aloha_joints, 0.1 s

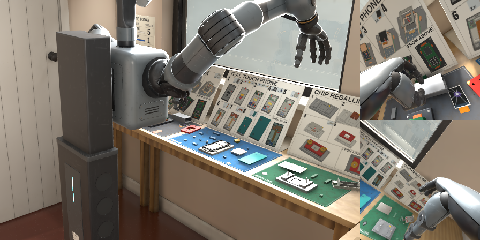R joints 51 133 -32 118 121 -61 18, 466 -420 437, 1 0 -100, 100 0 1, 96, tips 17 -13 122, 29 106 123, 6 107 125, -18 107 121. L joints 74 84 -106 111 35 -40 92, 597 339 62, 1 0 -100, -97 -23 -1, 2, tips 17 -33 114, 25 -60 118, 6 -44 66, -13 -42 58. Torso joints 644. Base. Camera -720 -1128 667, 63 70 -32, 75 -66 3
[1.296, 1.464, -1.857, 1.932, 0.613, -0.696, 1.602, 0.03, 0.017, -0.033, 0.114, 0.025, -0.060, 0.118, 0.006, -0.044, 0.066, -0.013, -0.042, 0.058, 0.893, 2.315, -0.551, 2.057, 2.109, -1.068, 0.313, 1.00, 0.017, -0.013, 0.122, 0.029, 0.106, 0.123, 0.006, 0.107, 0.125, -0.018, 0.107, 0.121, 0.644, 0.000, 0.000, 0.000]

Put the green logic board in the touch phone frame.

[1.297, 1.464, -1.857, 1.934, 0.612, -0.696, 1.602, 0.63, 0.017, 0.008, 0.123, 0.028, -0.102, 0.125, 0.006, -0.043, 0.074, -0.013, -0.041, 0.064, 0.893, 2.315, -0.553, 2.056, 2.110, -1.067, 0.311, 1.00, 0.017, -0.013, 0.122, 0.029, 0.106, 0.124, 0.006, 0.107, 0.125, -0.018, 0.107, 0.121, 0.644, 0.000, 0.000, 0.000]
